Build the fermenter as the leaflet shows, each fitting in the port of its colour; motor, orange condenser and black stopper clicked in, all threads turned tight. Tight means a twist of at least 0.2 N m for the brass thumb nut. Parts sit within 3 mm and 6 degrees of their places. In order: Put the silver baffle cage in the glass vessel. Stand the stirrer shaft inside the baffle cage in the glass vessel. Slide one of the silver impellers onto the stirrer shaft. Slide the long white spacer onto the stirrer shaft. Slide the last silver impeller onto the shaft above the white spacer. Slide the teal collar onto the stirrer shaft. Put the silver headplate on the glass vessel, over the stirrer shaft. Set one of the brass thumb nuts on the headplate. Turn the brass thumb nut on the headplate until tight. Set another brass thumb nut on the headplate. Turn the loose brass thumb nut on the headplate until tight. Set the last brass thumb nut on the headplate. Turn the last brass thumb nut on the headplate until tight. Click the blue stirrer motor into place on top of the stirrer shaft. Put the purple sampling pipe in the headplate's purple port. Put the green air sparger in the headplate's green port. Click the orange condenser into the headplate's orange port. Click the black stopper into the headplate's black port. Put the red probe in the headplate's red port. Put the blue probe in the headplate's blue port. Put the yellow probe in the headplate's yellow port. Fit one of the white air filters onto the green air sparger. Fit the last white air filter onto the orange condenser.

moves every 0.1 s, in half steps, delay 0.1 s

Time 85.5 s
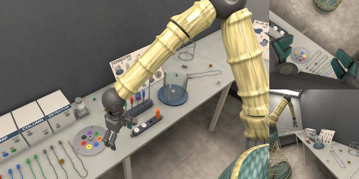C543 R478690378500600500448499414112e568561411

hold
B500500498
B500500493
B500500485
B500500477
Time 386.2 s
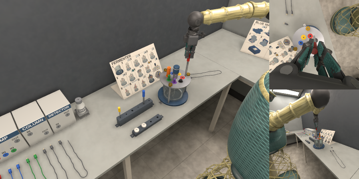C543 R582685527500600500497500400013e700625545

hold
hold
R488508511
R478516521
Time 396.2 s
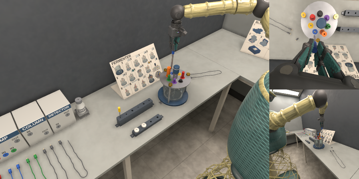C543 R560683550500600500408500460013e679620544

hold
R507506486
R513514477
R513520477e511508504
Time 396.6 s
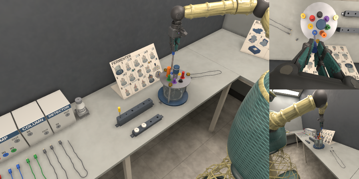C543 R561685548500600500408500460013e680620544

R510522479e505512505
R504524489e501510504
R502522498e498510502
R500520500e498510502
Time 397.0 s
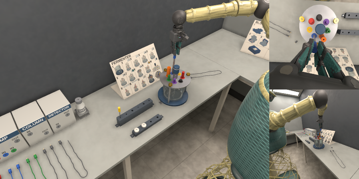C543 R562690545500600500408500460013e681622544

R500522498e497510503
R500530498e497514505
R500542498e495518505
R500560500e495526507
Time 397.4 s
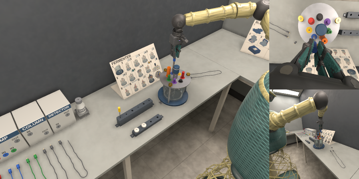C543 R562696545500600500408500460013e681624545

R500576500e492534510
R502580500e492536510
R500576498e492534508
R500564498e491528506
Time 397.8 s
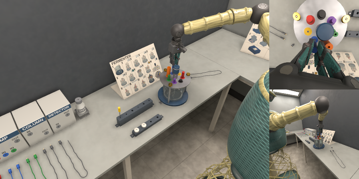C543 R562713545500600500408500460013e680631547

R500548498e491522504
R500530498e497514503
R500518498502500500512e498510502
R500508500e498504500
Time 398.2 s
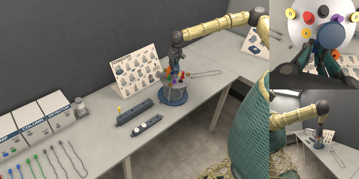C543 R562722545500600500408500460013e678636548

hold
hold
hold
hold
R500482498
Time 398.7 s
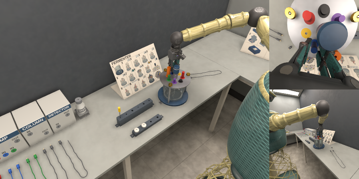C543 R562723545500600500408500460025e678636548

R500464498
R500450498
R500442500e509478496
R500436500e509480496
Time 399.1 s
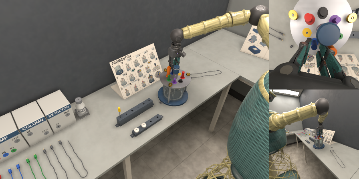C543 R562716545500600500408500460025e679633547

R497438497500500500506e501476494
R477444480e484472491
R455454461e457474489
R437480444e434484488
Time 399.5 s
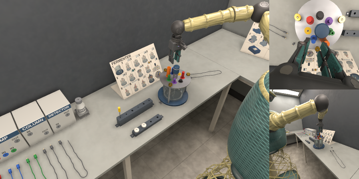C543 R561703543500600501408500460031e679627546

R425506437e422496488
R422520433e415500486
R424522435e415504484
R426522432e416508482
